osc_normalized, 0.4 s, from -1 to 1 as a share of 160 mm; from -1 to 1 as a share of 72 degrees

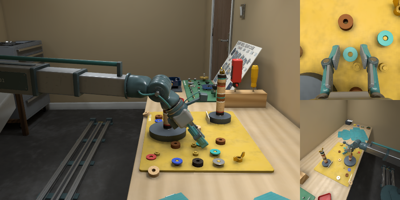R 822 -367 27, 58 -16 -80, -26 -97 0, 42. Base. Camera 448 -1092 424, 25 92 -30, 96 -27 -3

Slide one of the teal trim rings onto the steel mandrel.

[0.001, 0.000, -0.002, 0.000, 0.000, 0.000, 0.51, 0.000, 0.000, 0.000]
